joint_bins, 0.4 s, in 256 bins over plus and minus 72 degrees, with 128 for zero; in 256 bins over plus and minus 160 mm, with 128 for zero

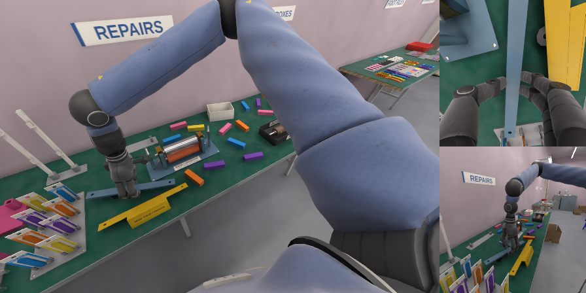R joints 108 7 -110 115 -61 7 25, 577 159 799, 1 9 -100, -99 13 0, 22, tips 0 -22 175, 15 22 178, -15 22 177. Torso joints 553. Base. Camera 133 -32 1371, 66 -26 -71, -36 -93 0

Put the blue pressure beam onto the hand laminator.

140 134 134 130 123 142 124 11 128 128 128 128 128 128 128 128 128 128 128 128 128
